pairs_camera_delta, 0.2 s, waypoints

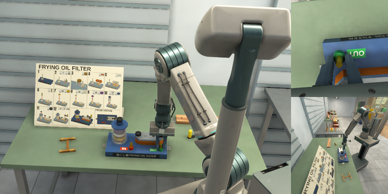R 71 222 1516, -3 85 53, -100 -4 0, 20. Base. Camera 1060, 4 -84 -54

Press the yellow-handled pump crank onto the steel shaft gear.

position x=+0 y=+0 z=+0 grip=+6 | base forward=+0 left=+0 turn_left=+0.0
